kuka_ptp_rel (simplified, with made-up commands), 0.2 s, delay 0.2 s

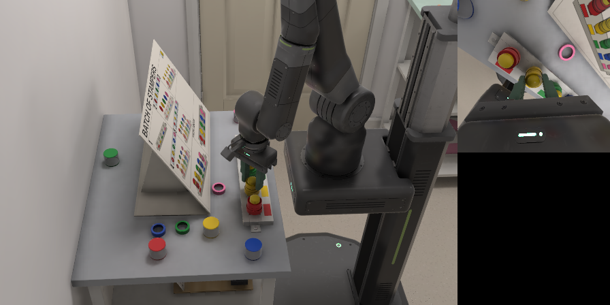R joints -34 31 135 -1 14 168, 276 66 57, 0 0 -100, 72 -69 0, 35. Torso joints 469. Base. Camera 385 1047 1013, -4 -75 -66, -100 5 0

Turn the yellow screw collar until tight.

PTP_REL {A1 -0.01, A2 0.00, A3 0.01, A4 -0.05, A5 -0.01, A6 0.06}
GRIP(50.1)
